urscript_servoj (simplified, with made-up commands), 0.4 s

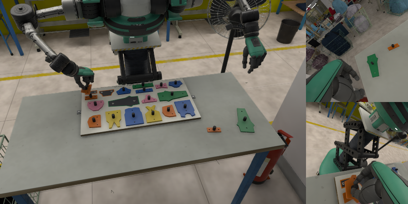R joints 98 84 -103 118 119 -86 -107, 315 -288 61, 0 0 -100, -72 69 0, 2, tips 15 35 124, 16 58 126, 7 45 63, -10 43 56, -22 41 51. L joints 74 102 -62 116 81 -54 25, 468 447 174, 0 0 -100, -100 -8 0, 12, tips 15 -27 125, 15 -66 126, 7 -43 74, -10 -40 66, -21 -39 59. Torso joints 198. Base. Camera 1261 -135 783, -72 14 -68, 19 98 0
right: servoj([1.7178, 1.4612, -1.8062, 2.0542, 2.0735, -1.4936, -1.8710])
right: rq_move(250)
right: set_thumb([0.015, 0.035, 0.124])
right: set_index([0.016, 0.058, 0.126])
right: set_middle([0.007, 0.045, 0.063])
right: set_ring([-0.010, 0.043, 0.056])
right: set_little([-0.022, 0.041, 0.051])
left: servoj([1.2839, 1.7731, -1.0897, 2.0187, 1.4086, -0.9485, 0.4333])
left: rq_move(222)
left: set_thumb([0.015, -0.027, 0.125])
left: set_index([0.015, -0.066, 0.126])
left: set_middle([0.007, -0.043, 0.074])
left: set_ring([-0.010, -0.040, 0.066])
left: set_little([-0.021, -0.039, 0.059])
set_torso([0.198])
set_base([0.000, 0.000, 0.0000])

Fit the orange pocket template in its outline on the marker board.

right: servoj([1.7387, 1.2259, -1.8260, 2.0575, 1.9959, -1.6634, -2.1115])
right: rq_move(255)
right: set_thumb([0.016, 0.045, 0.121])
right: set_index([0.017, 0.048, 0.122])
right: set_middle([0.007, 0.045, 0.062])
right: set_ring([-0.010, 0.044, 0.056])
right: set_little([-0.021, 0.041, 0.051])
left: servoj([1.2822, 1.7723, -1.0920, 2.0179, 1.4075, -0.9458, 0.4337])
left: rq_move(221)
left: set_middle([0.007, -0.044, 0.074])
set_base([0.000, 0.000, -0.0001])
